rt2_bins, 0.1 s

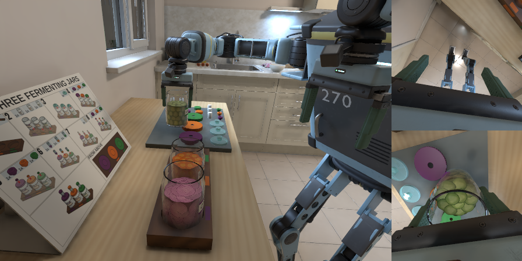R 477 -421 141, 0 0 -100, 92 -40 0, 90. L 336 106 244, 0 0 -100, 0 -100 0, 110. Base. Camera 725 355 396, -36 -84 -41, -93 37 5

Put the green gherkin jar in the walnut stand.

0 131 147 128 128 128 128 70 128 128 128 128 128 128 0 128 128 128
